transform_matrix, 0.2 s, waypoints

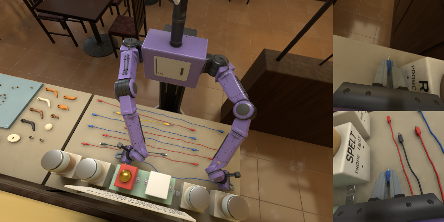R 599 -206 35, 5 -71 -70, -100 -1 -7, 12. L 623 474 34, 16 70 -70, 98 -5 17, 12. Base. Camera 745 72 993, -47 -6 -88, -21 98 5
right matrix: -0.046 -0.997 0.055 0.599 -0.706 -0.006 -0.708 -0.206 0.707 -0.072 -0.704 0.035; gripper: 0.012
left matrix: -0.086 0.984 0.157 0.623 0.716 -0.048 0.696 0.474 0.692 0.173 -0.701 0.034; gripper: 0.012
base: 0.000 0.000 0.000

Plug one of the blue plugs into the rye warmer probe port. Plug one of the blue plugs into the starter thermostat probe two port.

right matrix: 0.059 -0.986 0.159 0.596 -0.705 -0.153 -0.693 -0.179 0.707 -0.071 -0.704 0.060; gripper: 0.000
left matrix: 0.033 0.969 0.246 0.619 0.716 -0.195 0.670 0.470 0.697 0.154 -0.700 0.043; gripper: 0.000
